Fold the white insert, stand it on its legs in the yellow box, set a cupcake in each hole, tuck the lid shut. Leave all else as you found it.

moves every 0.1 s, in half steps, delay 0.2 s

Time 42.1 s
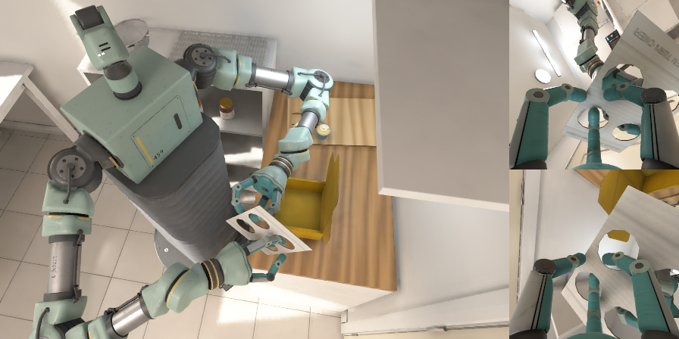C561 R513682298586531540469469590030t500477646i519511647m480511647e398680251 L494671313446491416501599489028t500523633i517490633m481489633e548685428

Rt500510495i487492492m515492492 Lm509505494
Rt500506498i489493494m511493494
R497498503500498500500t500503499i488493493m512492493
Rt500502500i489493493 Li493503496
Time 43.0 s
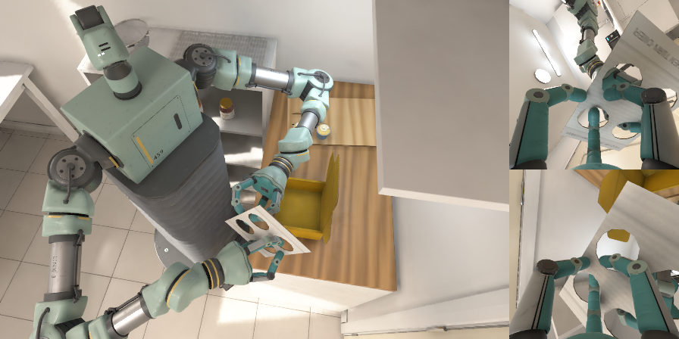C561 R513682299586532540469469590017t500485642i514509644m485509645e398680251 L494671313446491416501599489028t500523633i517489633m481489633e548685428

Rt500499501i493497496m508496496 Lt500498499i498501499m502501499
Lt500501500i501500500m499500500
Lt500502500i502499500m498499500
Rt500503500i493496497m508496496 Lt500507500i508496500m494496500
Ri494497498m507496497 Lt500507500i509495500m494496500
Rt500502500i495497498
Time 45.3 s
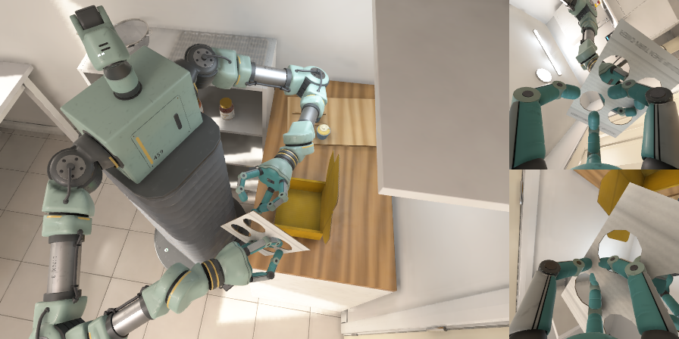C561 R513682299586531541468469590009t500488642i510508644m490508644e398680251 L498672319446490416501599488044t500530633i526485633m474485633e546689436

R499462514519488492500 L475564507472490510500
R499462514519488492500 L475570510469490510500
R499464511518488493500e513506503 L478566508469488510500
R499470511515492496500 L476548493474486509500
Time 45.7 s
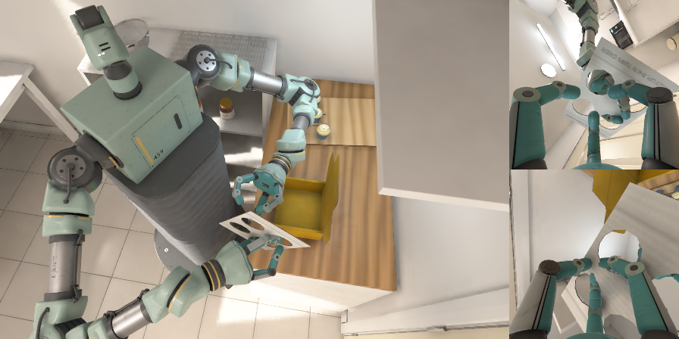C561 R513677300584526548463463585009t500488642i510508644m491508644e398680251 L495678320450481415499598479044t500530633i526485633m474485633e539705437

R499476508512494495500t500506498i483486486m517485485 L476530473478486508500
R498484507 L480508460481488505500
L487494456483490504500e447546442
L496482464
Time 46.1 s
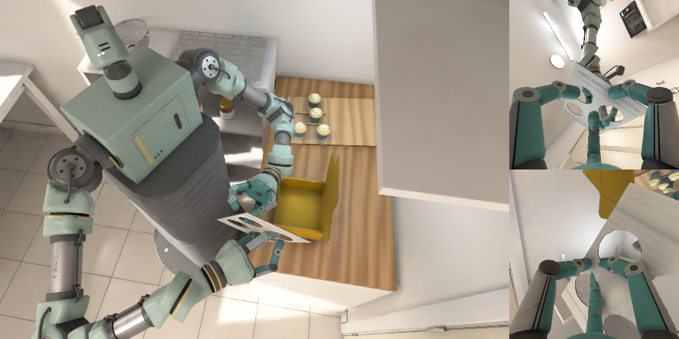C561 R513672302582519554458457580009t500488642i510508643m491508644e399681251 L492686319457466416496593464044t500530633i526485633m474485633e520728435

L502476477496498501500
L505474493513506497500
L508480506528514493500
L509482514537518488500
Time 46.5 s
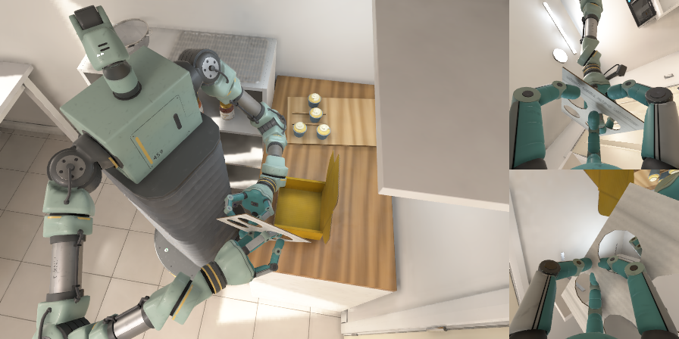C561 R513672302582517555457456579009t500488642i510508643m491508644e399681251 L491685312461459417496590457044t500530633i526485633m474485633e515733428

L511486517541520487500
R500498503i484485486m517484485 L511486517544522487500
L513484515545522486500t500499499
L513482513545522486500
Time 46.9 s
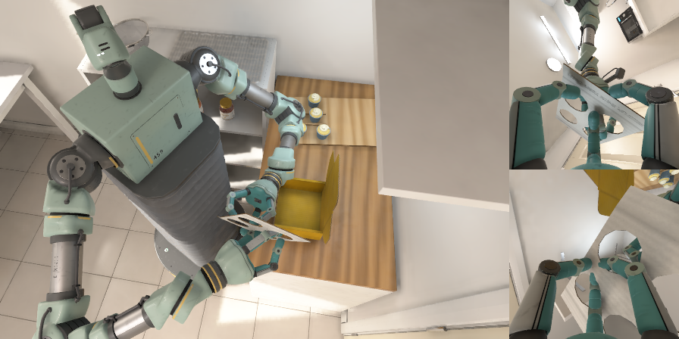C561 R513671302582517555457456579009t500488642i509508643m491508644e399681251 L492683313452474416497596472044t500531633i526485633m474485633e532715430

L513478510544522487500t500498498
L515474509534516491500t500497498e542382489
L515472509519508495500
L514470507497498500500t500496498
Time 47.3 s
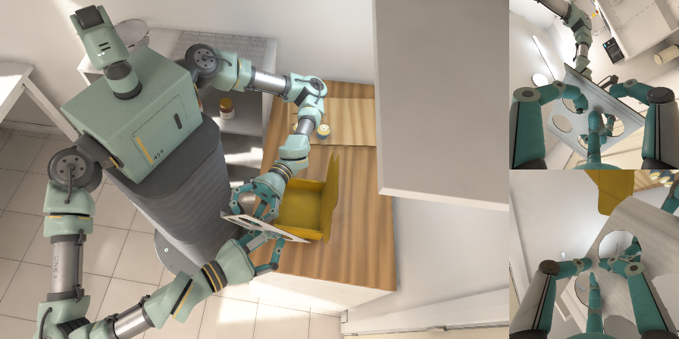C561 R513671302582517554457455579009t500488642i509509643m491507644e399681251 L493682315442497419502600495045t500532634i526485633m474485633e546691430

L514470504481490505500
Rt500506498i484484485m517484484 L510472497468484508500
L507474489464482509500t500496498
L502478483462480510500
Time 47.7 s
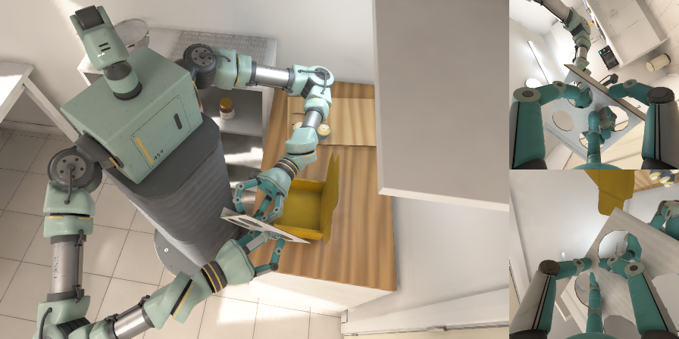C561 R513671302582517554457455579009t500488642i509508643m491507644e399681251 L496678315440501420503600500045t500531633i526485633m474485633e548684430

Rt500508496i486489489m515489489 L499484480462480510500t500496498
Rt500504498i491492493m510492493 L496490485472484510500t500498499
Rt500503499i492493494m509493494 L496494493484490506500
Rt500504499i491492493m510492493 Lt500501501
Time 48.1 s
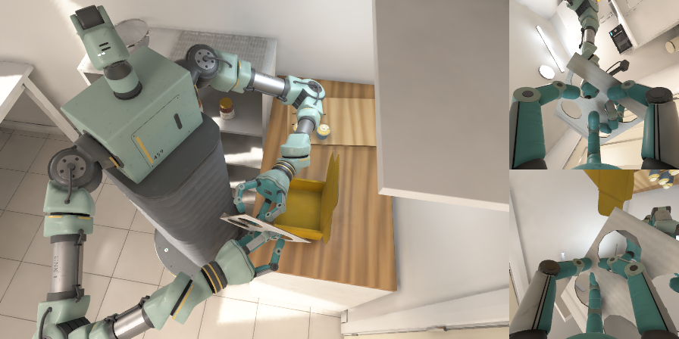C561 R513672302582517555457456579009t500488642i509508643m491508644e399681251 L497674313449483416499598480042t500528631i526485633m474485633e543699429

Ri490491493m511491492 L497496500
Rt500505498i489491492m512490491 Lt500502502
Rt500506498i488490491m513489491 L498498501t500502502
Rt500507497i487490490m514489489 L501498507500502500500t500502502
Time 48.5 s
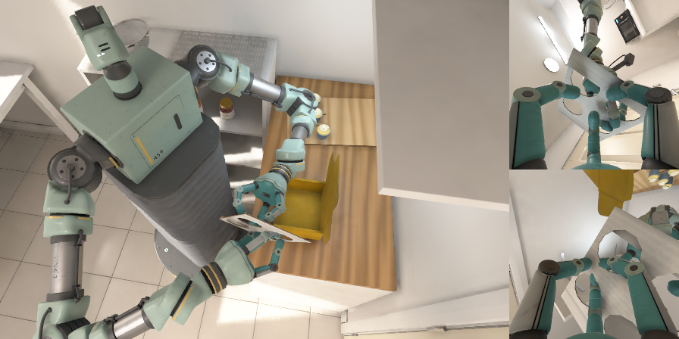C561 R513672302582518555457456579009t500488642i510508644m491508644e399681251 L497673312453476415498596474042t500527631i526485633m474485633e539706428

Ri486490489 L503496516504502499500t500503502
Rt500508496i485489488m515488488 L509494534507504496500
Rt500509496i484488488m516487487 L512492547510506497500
Rt500510495i483488487m517487486 L514492548510506497500
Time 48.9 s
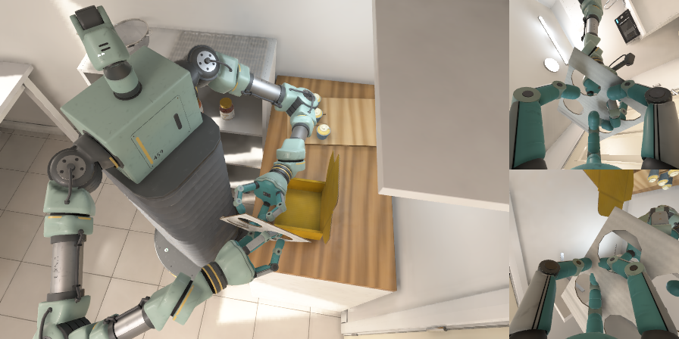C561 R513672302582517555456456579009t500488642i510508644m491508644e400681251 L497673312453476415497597474043t500529632i526485633m474485633e539706429

L510492541509506498500
L504494527
Rt500506498i488490491m513490491 Lt500499500
Rt500502500i493493495m508493495
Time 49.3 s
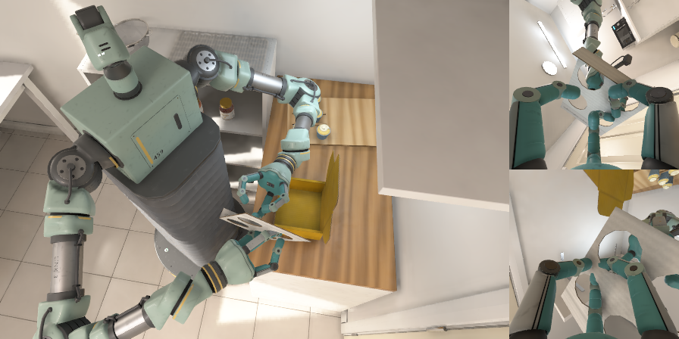C561 R513672302582517555457456579008t500488641i509508643m491508643e399681251 L499673318450481415498598479044t500531633i526485633m474485633e541701436

Rt500498502i498496498m503495498 Lt500499499
hold
Rt500500501i496495496m505494496
Rt500503499i494494495m506494495
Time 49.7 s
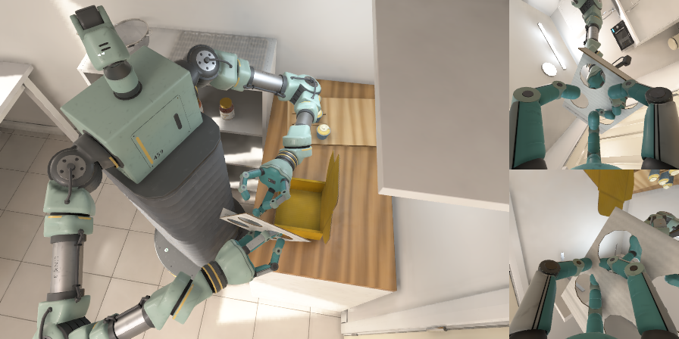C561 R513672302582517555457456579010t500488642i510509644m490508644e399681251 L500673320449482416498598481044t500530633i526485633m474485633e542700438

R497500503t500505498i493494495m507494495 L498496501502500499500
R495504504497498500500m508493494 L499494498503502497500
R492512506493496501500t500506497i492493494m509492494 L501488494506504498500
R488520507488494502500t500507497i491492493m509492493 L504482489509506495500
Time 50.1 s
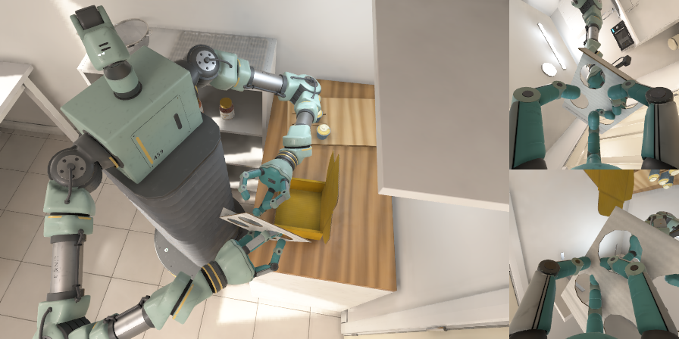C561 R513672302582517555457456579011t500486643i510509644m491508644e399681251 L500673320449483416498598481043t500530632i526485633m474485633e542699438

R485528510485494504500i490491493m510491493 L509472485516508494500
R482536510483492504500t500508496i489491492m511491491 L513460481522512492500
R480540511481490505500i488490492m512490491 L517446483528514490500e536400465
R479544512480490504500t500509495i488490491m513489490 L524436485532516489500e532396461
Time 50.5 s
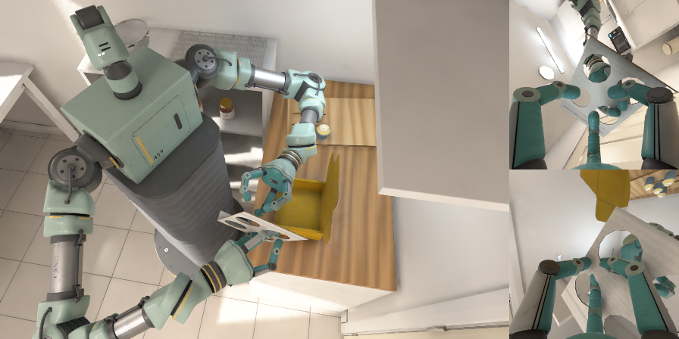C561 R511675303580521556455460580010t500487643i510509644m491508644e399682251 L501670319446489417500599486043t500530632i526485633m474485633e544694436

R479542512480490504500i487489491 L524436491532516489500e525406461
R480538511483492504500t500509496i486489490m514488489 L521442493530514489500e518420462
R483530511485492504500t500509496i485488489m515488488 L510458484525512490500e512438454
R486522509490494503500t500510495i484488488m516487487 L497474468519510492500e507450442
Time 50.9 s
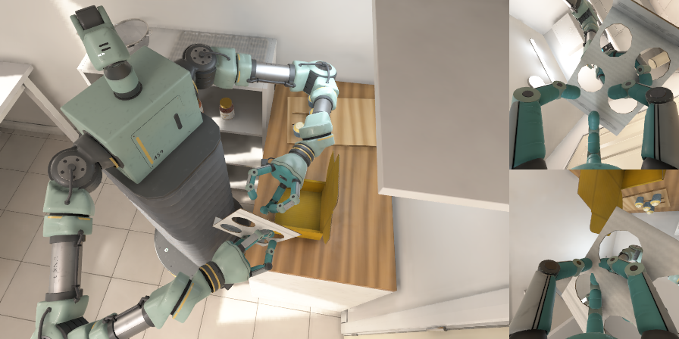C561 R509683304577529557452468581008t500488641i509508643m491508644e397683251 L504662316439505421505600503043t500530632i526485633m474485633e550678431

R491514508 L487492459518510493500
R495508504496498501500t500505498i489490491m512490491 L480506457516508494500
Rt500501500i494493495m507493495 L479514468515506496500
Rt500497502i499496498m502496498 L480522482
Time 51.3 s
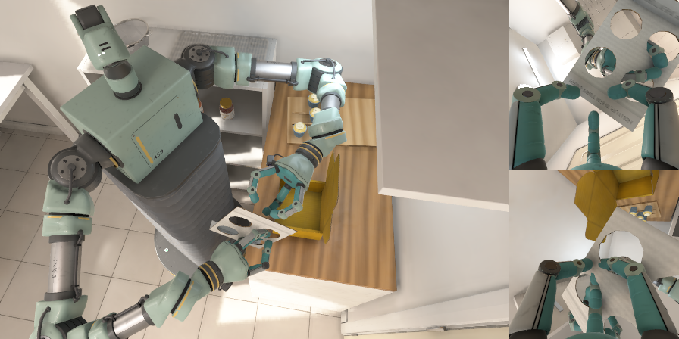C561 R507687305575533558450471581008t500489641i509509643m492508643e397683251 L504659312434516426510599513043t500530632i526485633m474485633e551669423

R498496504 L486520499494496502500
L489516509477490506500
Rt500502500i496495497m504495497 L496512517465482511500
Rt500504499i495495496m505494496 L498508520458480511500
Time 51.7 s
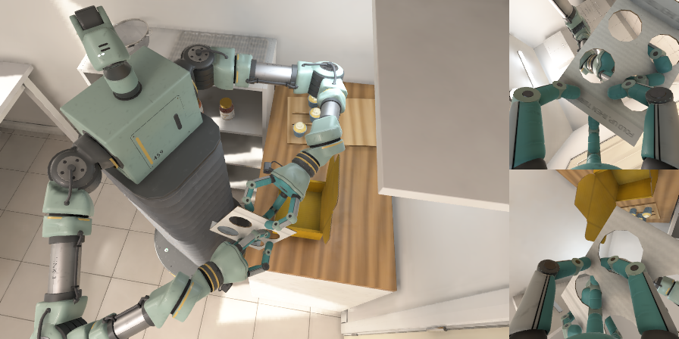C561 R507687305574534558449472581011t500485643i510509644m491508644e397683251 L502662308434519427510598516043t500530632i526485633m474485633e551668418

Rt500505498i494494496 L498508520456478513500
Rt500506498i493494495m506492495 L497508518455478514500
Rt500506497i492493494m507491494 L496512517455476514500m501502499
Rt500507497i491492494m508490493 L493514516455476514500
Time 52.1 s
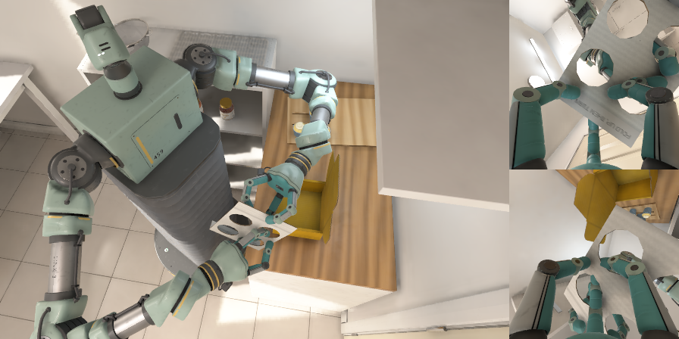C561 R507687305574534558449472582011t500486643i510509644m491509644e397683251 L501663310441499419504600496045t500530632i526485633m473484633e549681424

Rt500508496i490492493m509488492 L491518518462480510500
Ri489492492m510487491 L491522518m503504498
Rt500509496i488491492m510486491 L490526516496498501500
Rt500510495i487491491m511486490 L489526515515508496500m505505497e513478515
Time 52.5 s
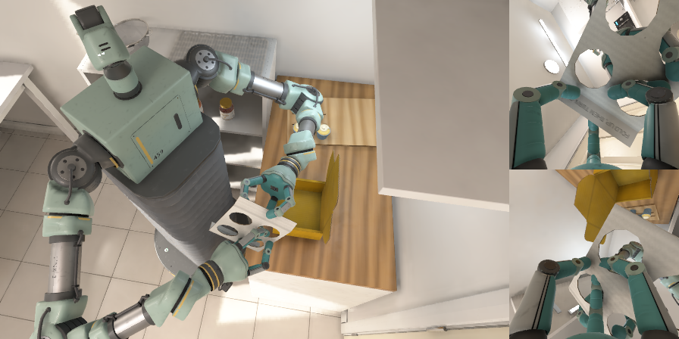C561 R507687305574534558449473582011t500486643i510508644m491510644e397683251 L501665312451477416499596474046t500529632i526485633m471482634e542700427

Ri487490491m512485490 L486526509528514493500m505506497
Rt500511494i486490490m512485489 L486524501536518491500m506506496
Rt500510496i485489490m514488490 L485522494540518488500
Rt500505499i489492494m508491494 L484516487540520488500m505506497
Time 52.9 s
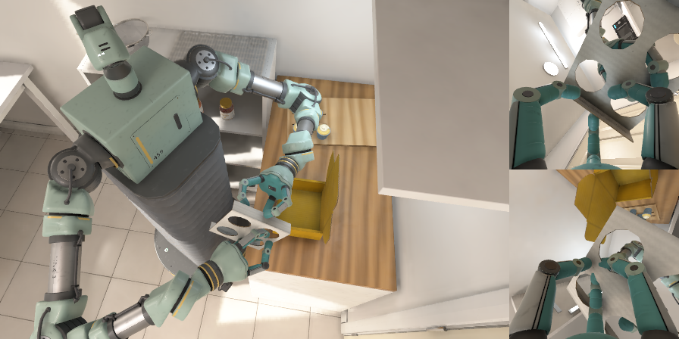C561 R507687305574534558449473582008t500488642i510508643m493508643e397683251 L500669314449482416500598479046t500530632i526485633m472483633e542701429

Rt500501501i495494497m503494497 L489508486534516491500
Rt500499502i497495498m502495498 Lm500502501
Rt500500501i495495496m503494497 Lm499500502
Rt500502499i494494495m504494496 Lm498499502
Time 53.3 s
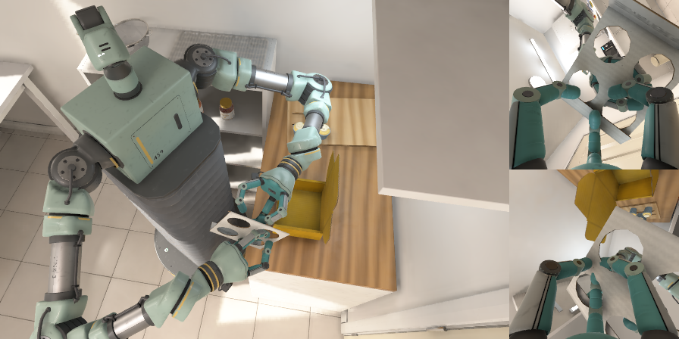C561 R507687305574533558449472582009t500488643i510508645m492508644e397683251 L497672312440501420504600498040t500530632i526485633m478489629e547688427

Rt500504498i493494495m506493496 Lm497498503
Rt500505498i492493495m507493495 Lm496497503
Rt500506498i491492494 Lm496497503
Rt500507497m508492494 Lm495496502
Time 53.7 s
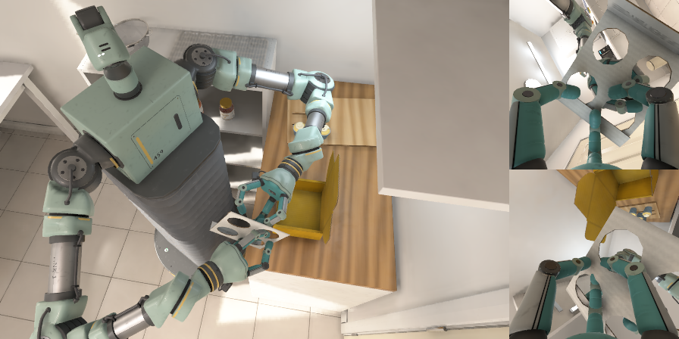C561 R507687305574533558449472581010t500486643i510509644m492508644e397683251 L497673312439504421505600501041t500530632i526485633m478489631e548684426

Ri490491492m509492493 Lm495497502
Rt500508496i489490492m510491492 Lm495497502
Rt500509496i488490491m511491492 L499498506
Rt500509495i487489490m512490491 L501498514497500500500m496498502
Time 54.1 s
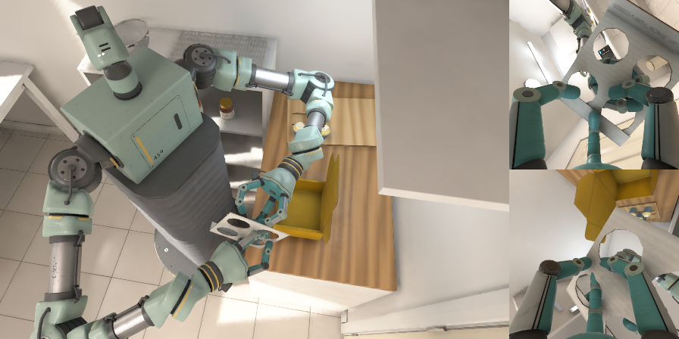C561 R507687305574533558449472581009t500487643i510508644m492508644e397683251 L497673312439504421505600501043t500530632i526485633m475486632e549684426

L506500529494498502500
Rt500510495i485488489m513488490 L508500545490496503500
Rt500510495i484487488m513488489 L511500551490494503500m498500501
Rt500510495i483487487m514487488 L510498546490494503500m499501501
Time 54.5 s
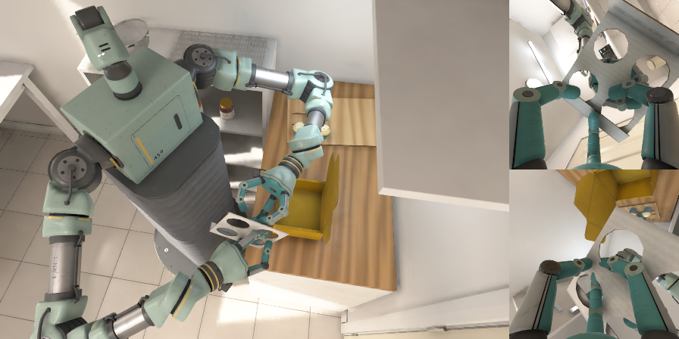C561 R507687305574533558449472581008t500489642i510508644m493508643e397683251 L498673314440503420505600500045t500530632i526485633m472483633e548685427

Rt500511495i483486487m515487488 L505498532m501501500
Rt500511494i483486486m516486487 L502498519496498501500m503501499
Rt500509496i484488488m514487488
Rt500505498i489490492m510490492 Lm502501499
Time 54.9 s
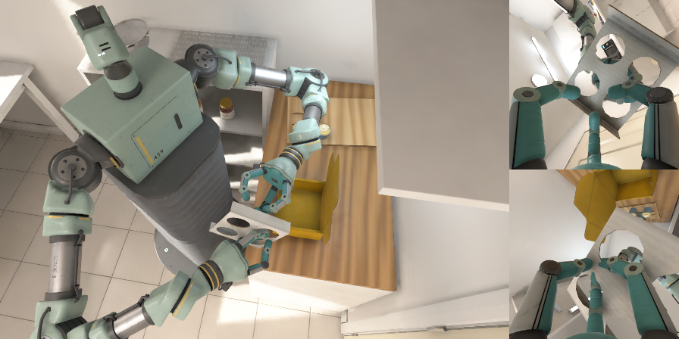C561 R507687305574534558449472582007t500489642i509508644m493508643e397683251 L500673320442498419503600495045t500530632i526485633m472484634e546690435

Rt500501501i494493496m505493496
Rt500498502i498495498m501495498
Rt500499501i497495497m503494497
R499500506t500501499i495494496m505494496 L498498507
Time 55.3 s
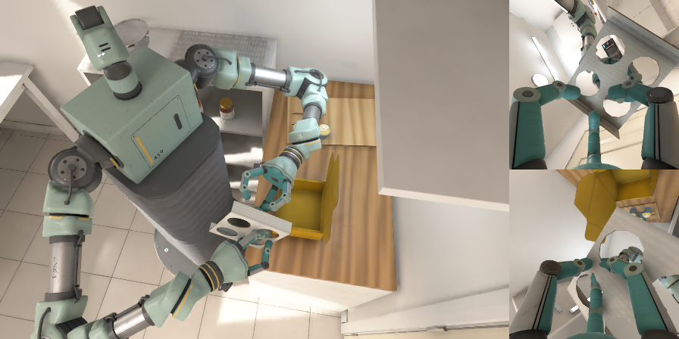C561 R507687305574534558449472582008t500488642i509509644m493509644e397683251 L500673320442497418503600495044t500530632i526485633m474485633e546691436

R502504512494500499500t500504498m506493495 L500498516
R507514521489498499500t500505498i494493495m507493495 L505500535
R515526537477496498500t500506498i493493495 L515504563503500497500e491496564
R522538552467494498500t500507497m508492494 L527514589508498494500e485484595
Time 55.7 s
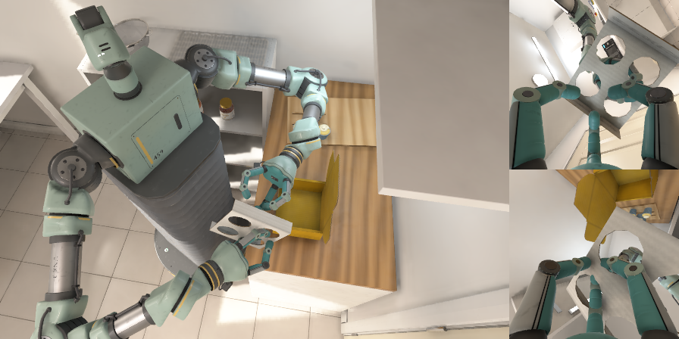C561 R507687306574534557449473582009t500486643i509508644m492508644e397683251 L500673322442497418503600495044t500530632i526485633m474485633e546691437

R526548567456492497500t500506498m507492495 L543530609517496489500e481464619
R531554576452492498500t500505498i494493495 L554542619526492484500
R532560577449492498500m506493495 L563554621535490479500
R533560579448492496500t500504498i495493496 L565558620538490477500
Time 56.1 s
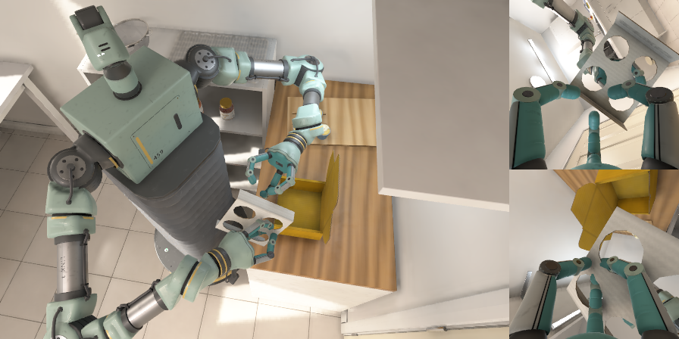C561 R510694313573543553446488583009t500487643i509509644m492508644e403683252 L505676334443504418507600500044t500530632i526485633m474485633e544689449

R532560577448492496500 L568562618539490475500
R532560577449492495500 L568562615541490477500
R532560577449492495500m505493496 L568564615542488476500
R532560577449490495500 L567564616542488476500
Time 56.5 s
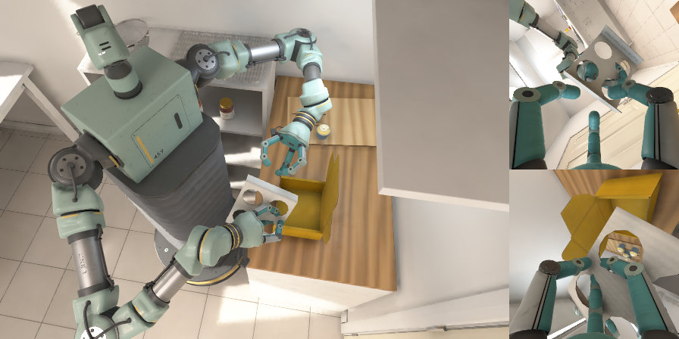C561 R516704325571556543442512581009t500487643i509508644m492508644e418686256 L516686353450526417518596520044t500530632i526485633m474485633e538678469

R532560577448490496500 L567562616541488474500
R532560577448492496500 L567562616541490474500
R531560578448492496500 L568564615542490476500
R531562578448492496500 L565564614542490476500
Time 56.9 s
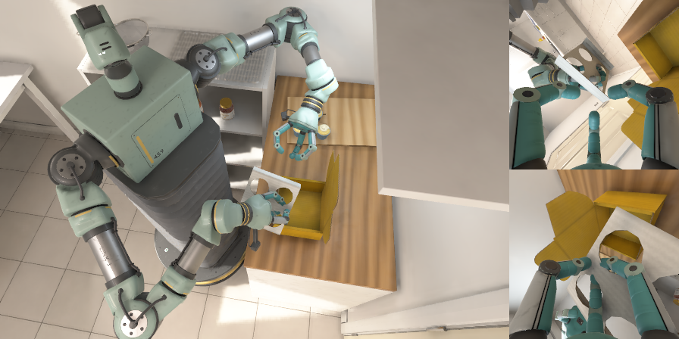C561 R521715337571564530439534571009t500487643i509508644m492508644e434689263 L527697371460550423528587542044t500530632i526485633m474485633e531668483

R532562577449490498500 L567564613542488476500
R534562576449490498500 L565564614542488476500
R539560569449490498500t500505498i496493497 L567564613541488474500
R544558560449490501500 L567564613541488474500
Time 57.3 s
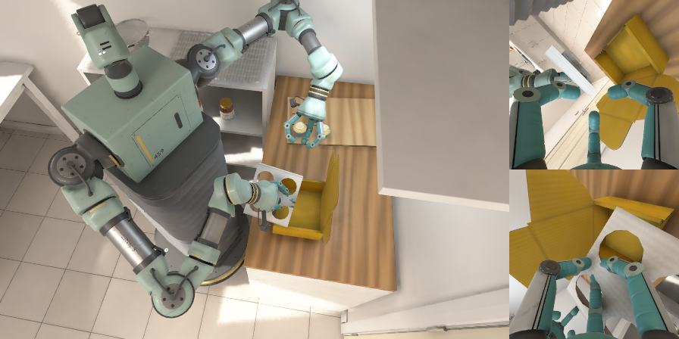C561 R526725349571569515436553556009t500487643i509508644m492508644e451692276 L538708389472570434535571561044t500530632i526485633m474485633e525662491

R552556545449488503500 L567564613541488474500
R561552530451488507500 L567564613542488476500
R565548514454488510500 L566564612542488476500
R565540501459488510500 L567564613542488476500
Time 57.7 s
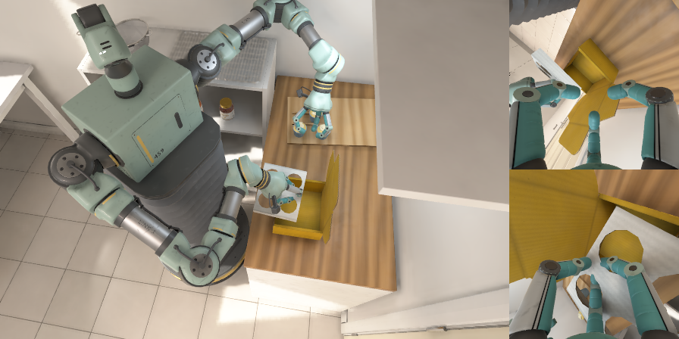C561 R534735357570572500433565535009t500487643i510508644m492508644e464693291 L549719407486585450538552577044t500530632i526485633m474485633e520657495

R555528494468490508500 L566564612541488474500
R539518494478492505500 L564564610541490474500
R520508496487496503500 L557558601538490477500
L548550587533492481500
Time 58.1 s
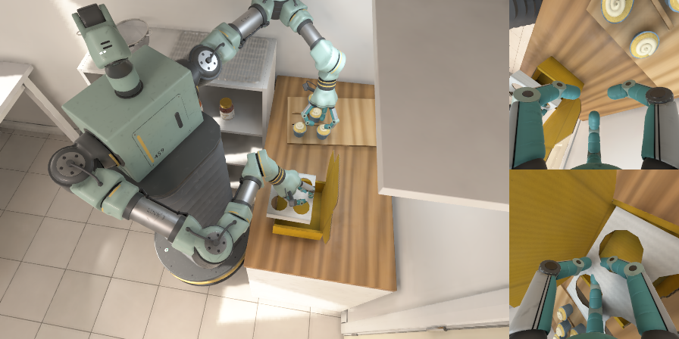C561 R544741358567574488428568517009t500487643i510508644m492508644e471690302 L561730425500595469538528588044t500530632i526485633m474485633e518655497

L539538569527492483500
L529528551521494488500
L517516530
hold
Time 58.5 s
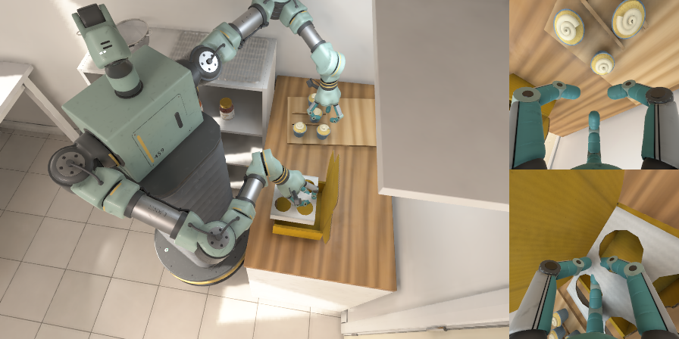C561 R546742357566574486428568513009t500487643i510508644m492508644e473689304 L569738439511598486536509593044t500530632i526485633m474485633e518655497

hold
hold
hold
hold
L497496500
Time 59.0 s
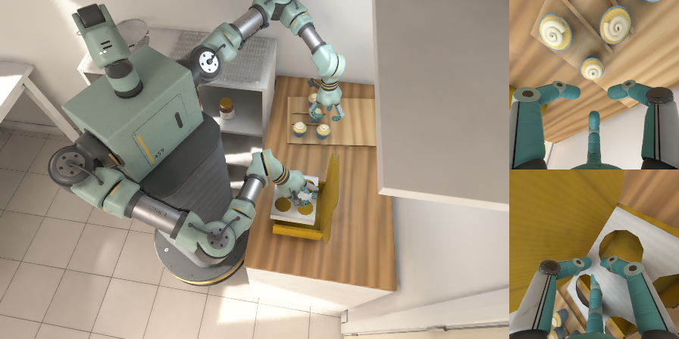C561 R546742357566574486428568513009t500487643i510508644m492508644e473689304 L571740442513599491535504594044t500530632i526485633m474485633e518656496

R494498499
R493498498 L496496498
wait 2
L496496498
Ri496494496m504493496
hold
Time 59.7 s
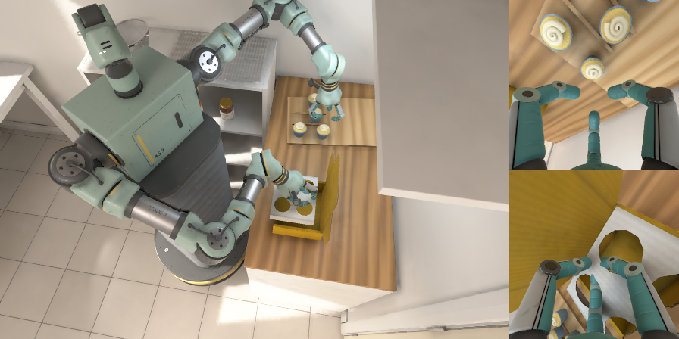C561 R546742357566574486428568513009t500487643i510508645m492508644e473689304 L571740442513599491535504594044t500530632i526485633m474485633e518656496

hold
Lt500501501i501500500m499500500
L497496500t500509508i508496507m493496507
Lt500521513i523487514m478487514
Lt500539513i536480513m464479513
Lt500540507i532481507m467481507
Lt500528501i522488500m478487500
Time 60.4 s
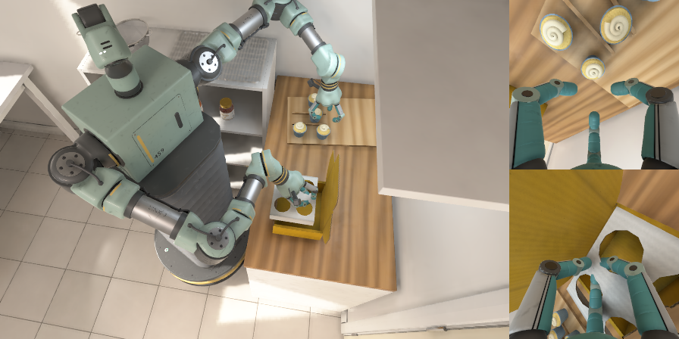C561 R546742357566574486428568513009t500487643i510508644m492508644e473689304 L571740442513599491535504594063t500539640i535480641m466480641e518656496

Lt500514498i512493498m488493498
hold
Rt500506497i496495497
R499496498 Lt500497500i497502500m503502500
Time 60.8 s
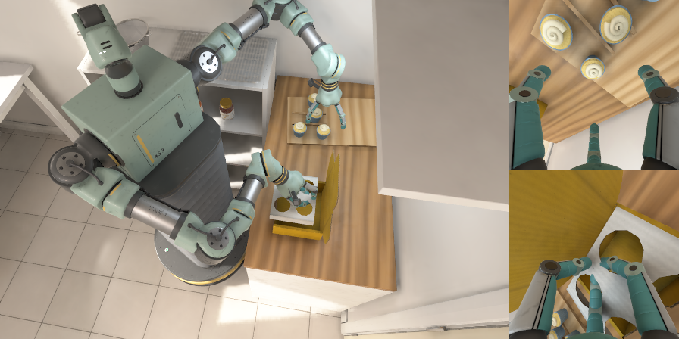C561 R546742357566574486428568513009t500487643i510508644m492508644e473689304 L571740442513599491535504594142t500579647i568461647m432461647e518656496

R506500498 Lt500485500i489506500m511506500
R516506494 Lt500487500
R531514493501498502500 Lt500490500i491505500m509505500
R538522492 Lt500495500i491505500m509505500
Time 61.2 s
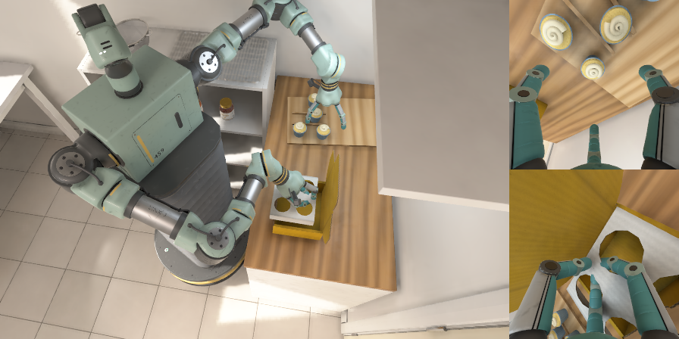C561 R546742357566574486428568513009t500488642i510508644m492508644e473689304 L571740442513599491535504594136t500576647i566462647m434462647e518656496

R533530493 Lt500496500i490506500m510506500
R523540497 Lt500496500i491505500m510506500
R512548498 Lt500494500i491505500m510506500
R503558497 Lt500493500i490506500m510506500
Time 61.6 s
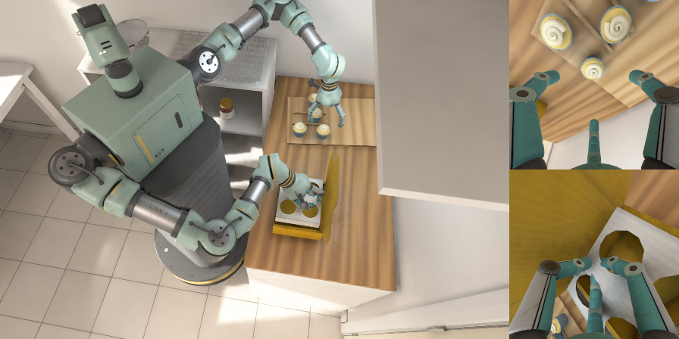C561 R551746356566574487427567513009t500488642i510508644m492508644e474689306 L571740442513599491535504594110t500564647i554469647m446469647e518656496

R499568498 Lt500492500i490506500m510506500
R497578500 Lt500492500i490506500m509505500
R496574501 Lt500492500i496502500m504502500
R496564501 Lt500492500i496502500m504502500
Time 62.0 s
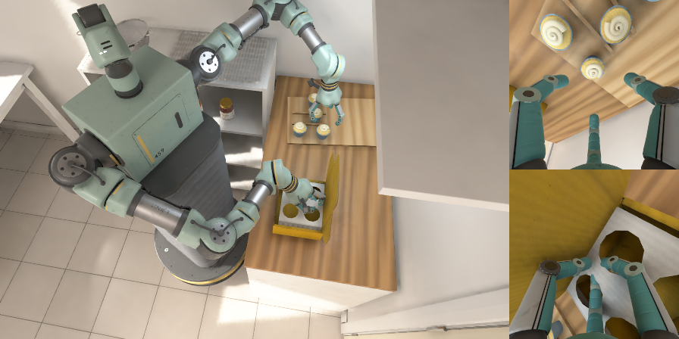C561 R553754356566574487427567513009t500488642i509508644m492508644e473694308 L571740442513599491535504594086t500556647i542476647m458476647e518656496

R496548501 Lt500490500
R496536501 Lt500498499i494503499m506503499
R497522500 L496504498t500498500i499501500m501501500
L496514498t500497499i497502499m502501499
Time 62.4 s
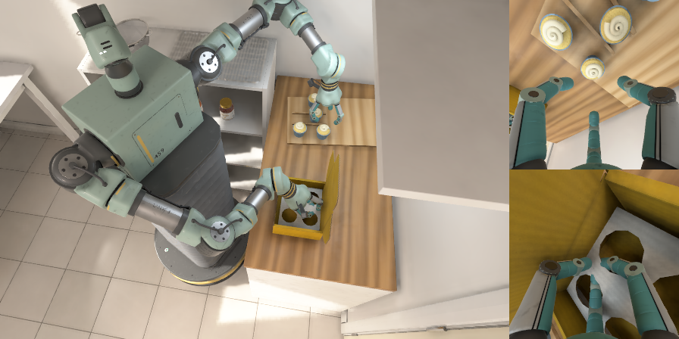C561 R553765356566574487427567513009t500488642i509508644m492508644e471700312 L571740442513599491535504594073t500547647i537478647m463479647e518656496

L496534501t500492499i493504498m506504498
L496548501t500499500i501500500m499500500
L496550501t500500501i503498501m497498501
L496542501
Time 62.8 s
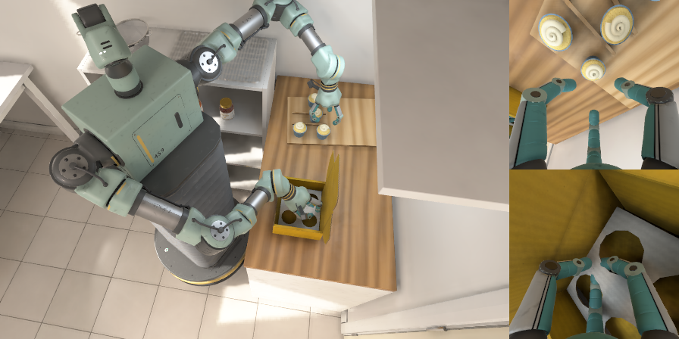C561 R553769356566574487427567513009t500488642i509508644m492508644e470702313 L571742442513599491535504594061t500541646i532481646m468481646e519657496

L496524501
L497510500
hold
hold
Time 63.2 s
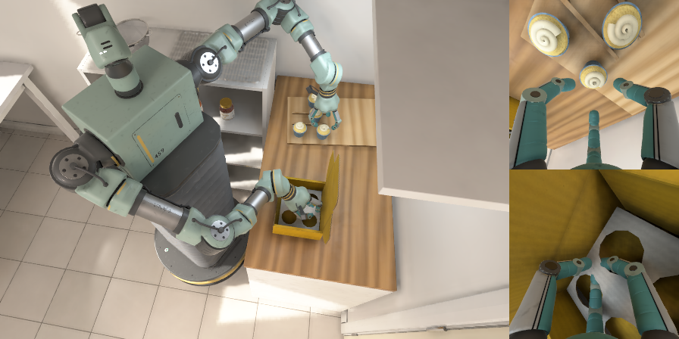C561 R553769356566574487427567513009t500488642i510508644m492508644e470702313 L571749442513599490535504594065t500541647i535480647m465480647e520659495

L497498500
hold
Rt500504498i497496498m503495497 L497498500
R494494499t500502499i499498499m501498499 L497508500
R492492499t500499500i501500500m499500500 L496522501
R489490499502500499500t500498500i502501500m498501500 L494540499
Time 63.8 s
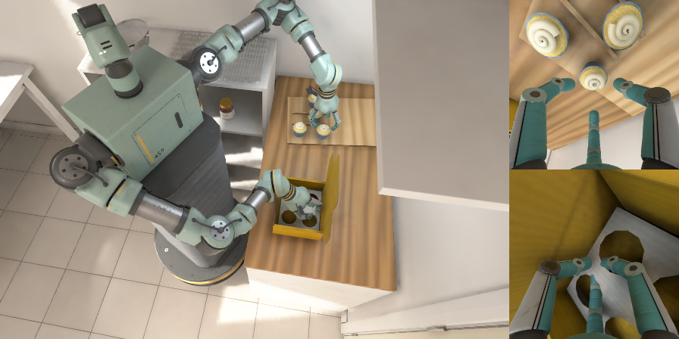C561 R553769356566574487427567513009t500488642i509509644m492508644e470702313 L571750442513599491535504594065t500541647i535480647m465480647e520660495

R489490499t500499500i500499500m500499500 L494554499
R489490499t500498501i501500500m499500500 L496556498
R490488500t500496501i503501500m497501500 L497548500t500496500i497502500m503502500
R490490500t500490503i510503501m489504501 L497532500t500494500i495503500m504503500
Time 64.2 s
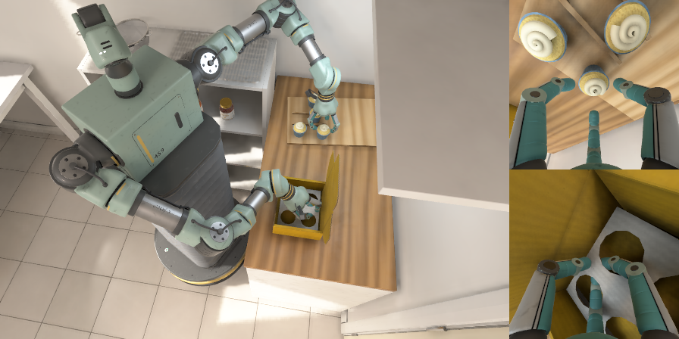C561 R553768356566574487427567513012t500486642i511510645m491510644e470702312 L570754442513599491535504594065t500541647i535480647m465480647e521662494

R492490499t500489503i510503501m489503501 Lt500494500m505503500
R492492499t500489503i510504502m488504502 Lt500494500i495503500m505503500
R492492499500498500500t500495501i506502501m493502501 Lt500494500i495503500m505503500
Rt500496501i505502501m495502501 L497498500t500499500i495503500m502501500
